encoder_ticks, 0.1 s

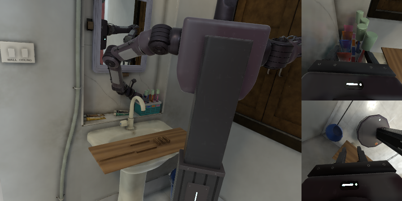R joints 101 41 -117 129 -69 -6 87, 335 -136 253, 0 1 -100, -100 3 0, 34. L joints 51 58 -99 59 17 40 -107, 603 350 163, 63 -66 -40, -73 -69 0, 79. Torso joints 832. Base. Camera -797 138 623, 94 11 -31, 15 -98 11
3195,2510,722,3518,1264,1980,3039,34,2631,2712,927,2717,2243,2506,827,79,832,0,0,2048

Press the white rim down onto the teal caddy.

3195,2510,722,3519,1264,1980,3040,34,2638,2687,928,2705,2233,2492,826,79,832,0,0,2048
